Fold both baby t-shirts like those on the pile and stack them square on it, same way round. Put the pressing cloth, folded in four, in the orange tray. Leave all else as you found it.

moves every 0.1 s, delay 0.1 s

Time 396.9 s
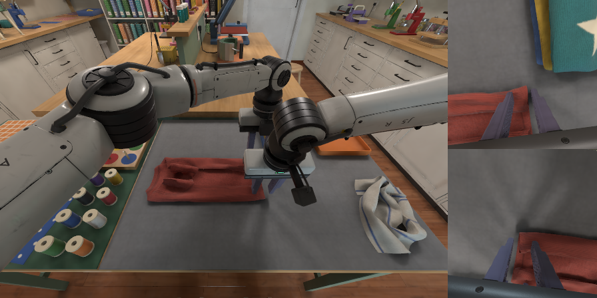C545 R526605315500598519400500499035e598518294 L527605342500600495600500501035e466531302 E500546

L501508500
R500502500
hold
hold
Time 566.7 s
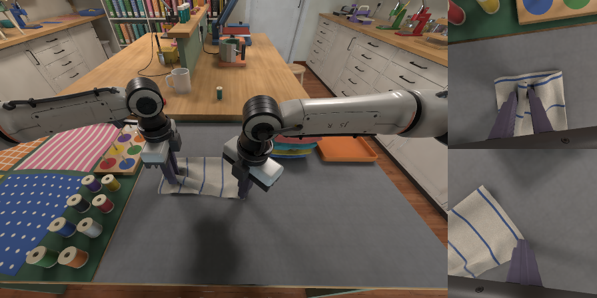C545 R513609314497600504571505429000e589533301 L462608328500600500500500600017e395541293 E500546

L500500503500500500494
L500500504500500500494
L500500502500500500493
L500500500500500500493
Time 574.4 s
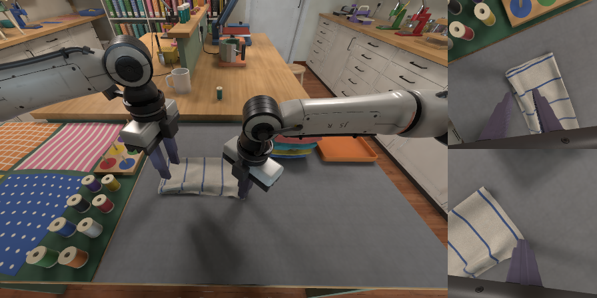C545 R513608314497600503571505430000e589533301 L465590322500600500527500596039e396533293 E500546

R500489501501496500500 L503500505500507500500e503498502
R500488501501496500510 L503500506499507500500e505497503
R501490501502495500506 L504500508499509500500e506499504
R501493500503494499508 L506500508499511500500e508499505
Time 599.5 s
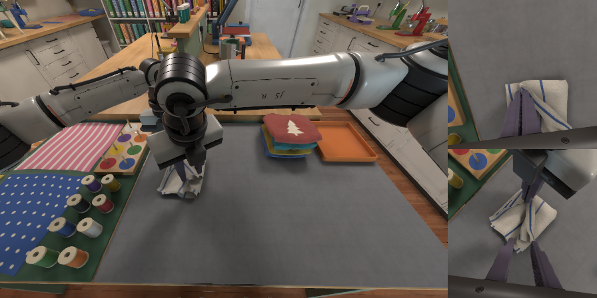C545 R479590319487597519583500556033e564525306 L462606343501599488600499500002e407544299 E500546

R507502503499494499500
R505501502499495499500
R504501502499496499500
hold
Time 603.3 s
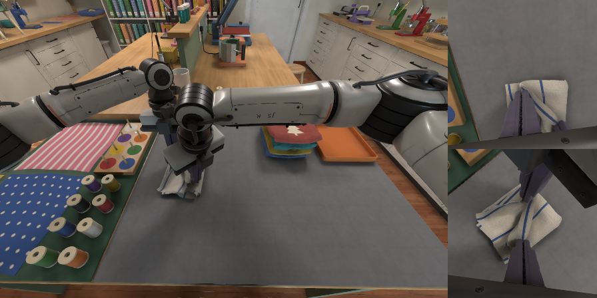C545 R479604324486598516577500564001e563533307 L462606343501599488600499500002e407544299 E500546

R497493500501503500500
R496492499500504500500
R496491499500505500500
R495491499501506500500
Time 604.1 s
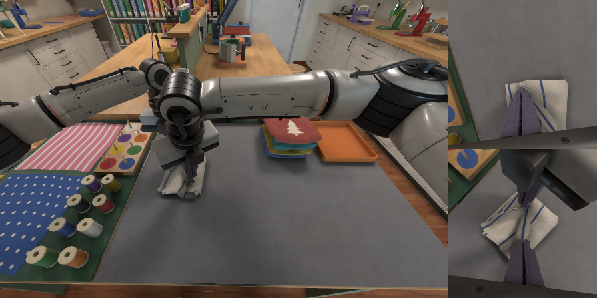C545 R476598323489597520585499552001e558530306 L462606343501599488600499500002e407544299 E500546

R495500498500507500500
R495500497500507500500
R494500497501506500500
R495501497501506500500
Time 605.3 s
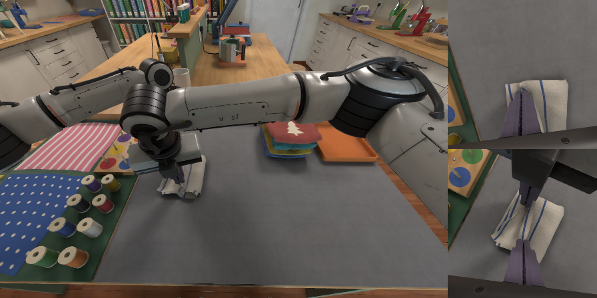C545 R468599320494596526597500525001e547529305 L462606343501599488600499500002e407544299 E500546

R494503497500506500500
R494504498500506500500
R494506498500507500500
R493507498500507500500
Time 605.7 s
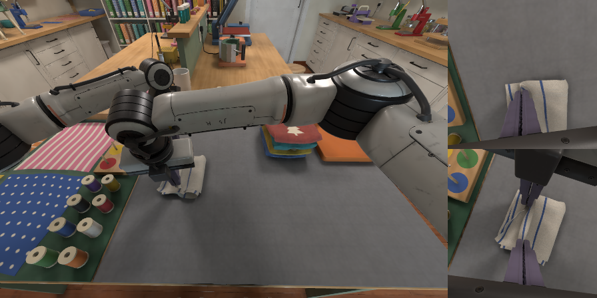C545 R466600319496596526599500515001e542530304 L462606343501599488600499500002e407544299 E500546

R493507498500506500500
R494507498500506500500
R494507499500506500500
R495506499500505501500
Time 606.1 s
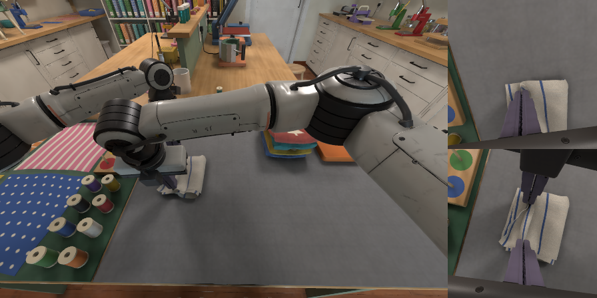C545 R463603318499597526600499505001e538531303 L462606343501599488600499500002e407544299 E500546

R496504499500503501500
R497503499500502500500
hold
R500501500
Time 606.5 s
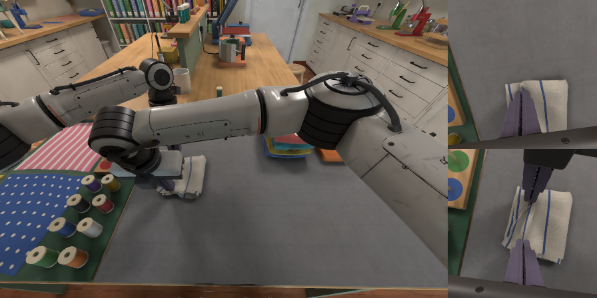C545 R461605318500596526600500501001e536532303 L462606343501599488600499500002e407544299 E500546

hold
hold
R498500499500501502500 L498500500500500502500
R497500499499501503500 L498499500500500503500
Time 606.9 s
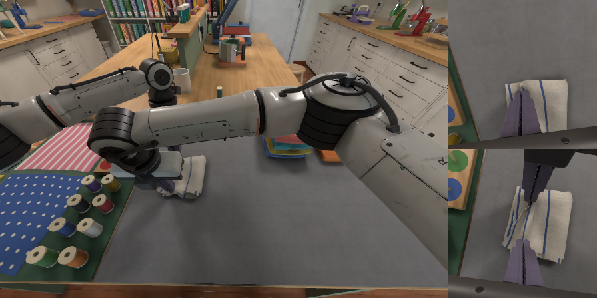C545 R461605318500596526600500501001e537532303 L462606343501599488600499500002e407544299 E500546

R497500499499500503500 L498499500500500504500
R497500499500500503500 L498500500500500504500
R498500500 L499500500501500503500
hold
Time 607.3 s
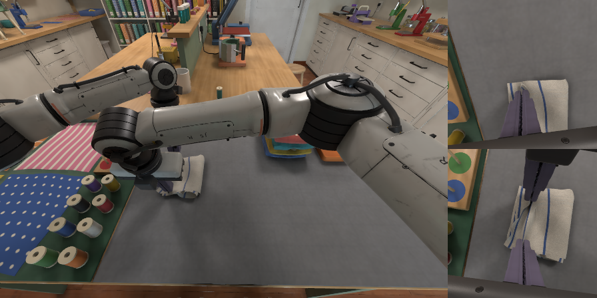C545 R460605317495596526600505500001e538533303 L461605343496599488600504500002e409543300 E500546

hold
hold
R500500500499500501510 L500501500499500500510
R500500499499500501515 L500501500499500500514
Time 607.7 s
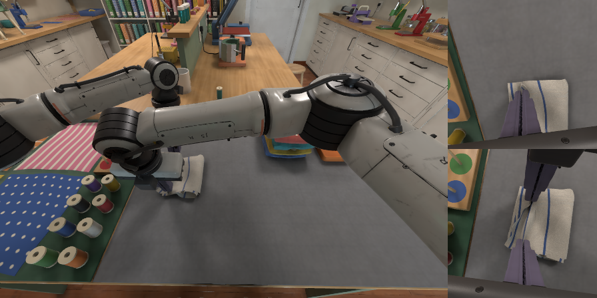C545 R460605317495597526600505500001e538533303 L461605343495599488600505500002e409543300 E500546

R501500499
R501500500500500500520 L500500500500500500523
hold
R501500500500500500507 L501500500500500500513
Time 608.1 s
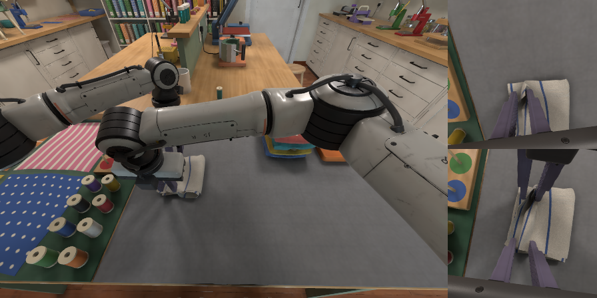C545 R460605317495597525600506500025e539533304 L461605343495599487600505500025e409543300 E500546

R502500500
L501499501
hold
L500500500
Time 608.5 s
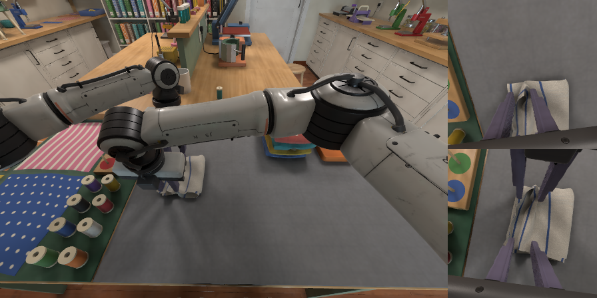C545 R461605317494597525600506500032e539533304 L461605343495599487600505500032e410543300 E500546

hold
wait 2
R498500500 L498500500
R496500500500500501500 L496500500
R495500500500500502500 L495500500
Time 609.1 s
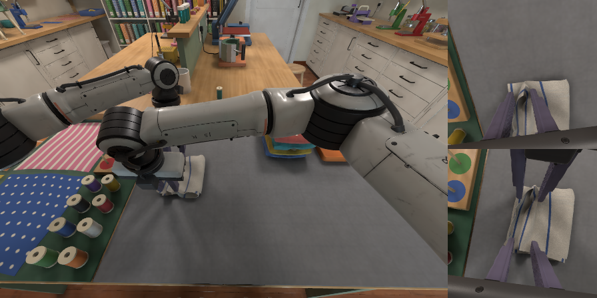C545 R460605317494597525600506500032e539533304 L461605343495599487600505500032e409543300 E500546

R494499500500500503500 L494501500
R493499500500500503500 L494501500500500501500
R493500500501500502500 L493500500
R493500500501500502500 L493500500
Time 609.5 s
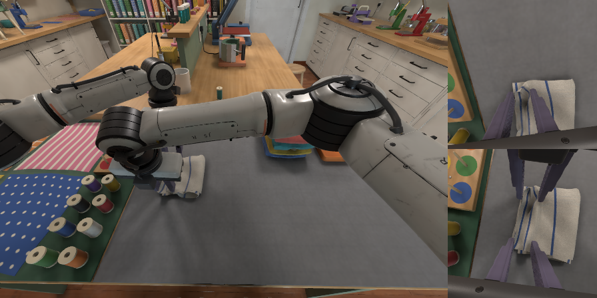C545 R457605317490596526600510500032e538534303 L458605343494599487600506500032e408543299 E500546

R493500500500500503500 L493501500
R493500501500500503500 L493501500
R494500501500500502500 L494500500
R494500500500500502500 L495500500
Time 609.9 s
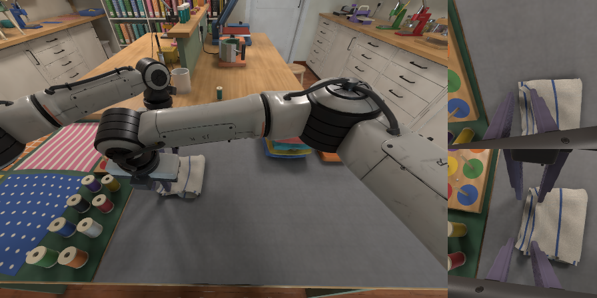C545 R454605317487596526599514500032e538534303 L455606343494599487600506500032e405543298 E500546

R495500500500500502500 L495501500
hold
L499500500
hold
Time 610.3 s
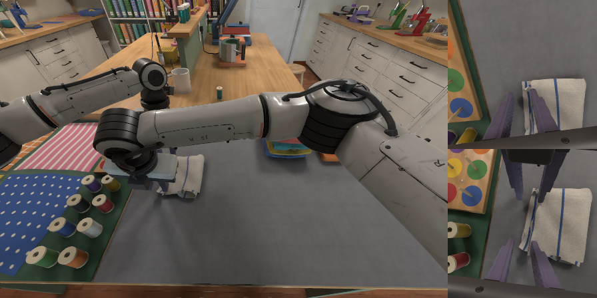C545 R453605317485595526599515500032e538535303 L454606343494599487600506500032e405543298 E500546

hold
L500500500
R500501500 L500501500
L500502500
R500501500
L500502499
hold
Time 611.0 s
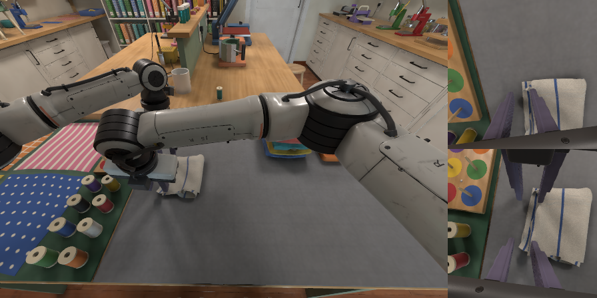C545 R453605317485595526599515500032e538535303 L454606343494599487600506500032e405544298 E500546

R500501500
L500502500
hold
hold
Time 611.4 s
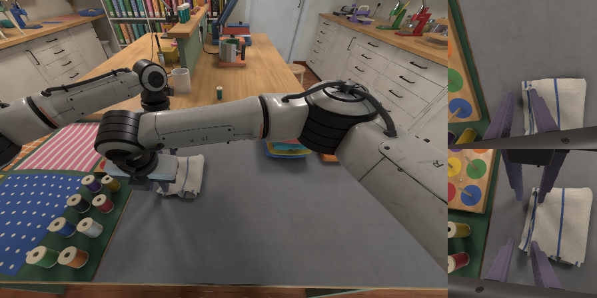C545 R453605317485595526599515500032e538535303 L454606343495599487600505500032e404544298 E500546

R500501501
hold
L499502500
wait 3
R499492499 L500497500
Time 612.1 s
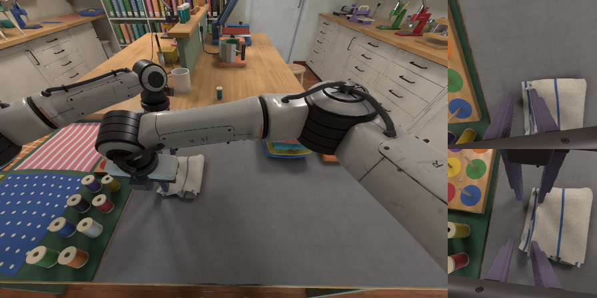C545 R453606318485595526599515500032e538535303 L454607343495599487600505500032e404544298 E500546

R500484499 L499490500
R503479499 L499483500501500500500
R507476500499499499500 L500479500
R514476502498499498500 L500478501502498499500
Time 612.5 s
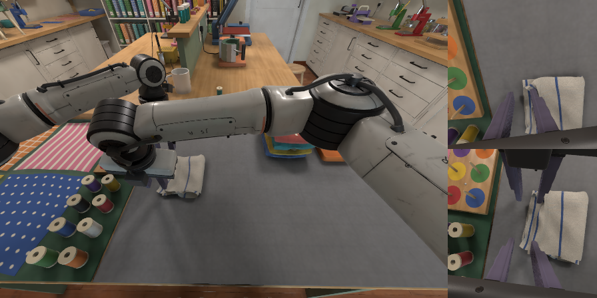C545 R454598317485596526599515500032e539531304 L453601343495599488600505500032e404541298 E500546

R522477504498499498500 L499479502503496499500
R529481505498499498500 L498479501503495499500
R531484507498499498500 L498478500503495499500
R530491507496499498500 L497478500504495499500e492484495
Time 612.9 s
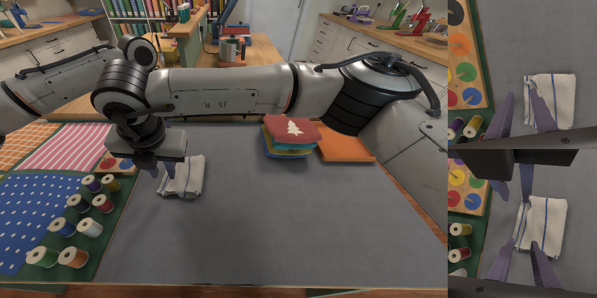C545 R464589319488597523599512501032e549526305 L453592343497600492600504506032e402537296 E500546

R528496508495499498506 L497479500504495499500e491479494
R526501511493500498500 L497479501503495499500e495483496
R525504513491500498508 L497479500503496499500e495489496
R521506513492500498500 L497482500502497499500
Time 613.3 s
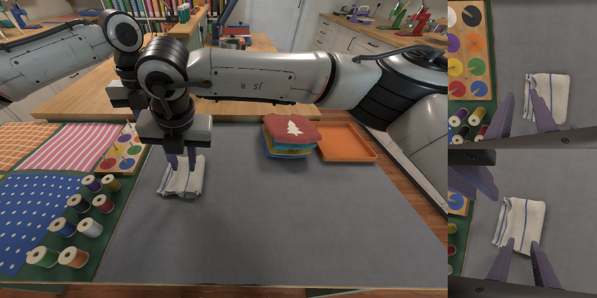C545 R476587323490598514599510501032e559528306 L452582343499600498599502514032e398530294 E500546

R515506510495500499500 L497487500502497499500
R508504506 L498494500
R503501502499501500500
hold
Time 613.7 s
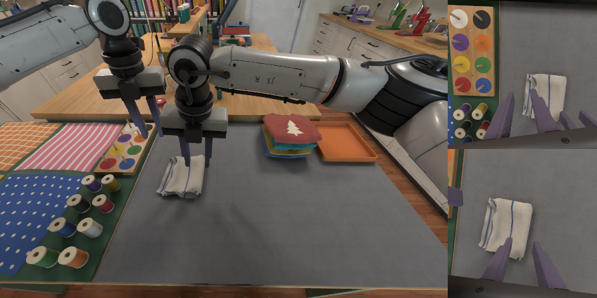C545 R482590327491599507600509501040e561530306 L451578343500600500599500517032e397529293 E500546

hold
hold
hold
R499502501 L499497497500498500500
R499503502 L497494494501495499504
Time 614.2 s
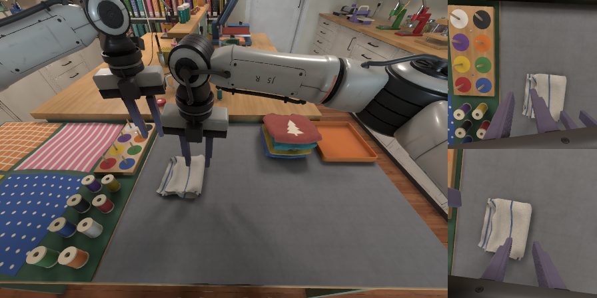C545 R482590327491599507600509500040e561530306 L450577343500600500598500518032e397529293 E500546

R499505503499499500500 L495491491501492498500
R498506504498499500503 L493490489501490497507
R498507504498500499500 L493488487501489497500
R498508503 L492487486501489497503
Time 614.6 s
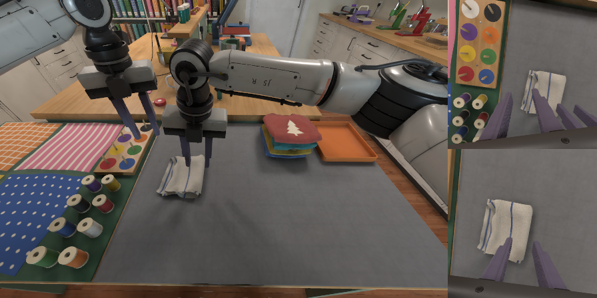C545 R481592329491600505600508501040e559531306 L448573338503600503595496532039e391528289 E500546

R499508503499500500500 L492487486501489498500
R499508503498500500500 L492487486501488498503
R499508503498500500500 L492487486501488497500
R499508503 L492487485501489497503
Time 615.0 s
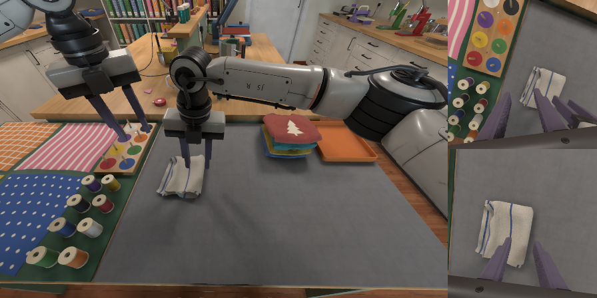C545 R481596330492600502600508500043e558533306 L444567332507600506587491548045e385527283 E500546

R499507502499500500500 L492487485501489497500
R499508501498500500503 L492487486500488497503
R499508500 L492487487500488497500
R499508500 L492487486501488497500
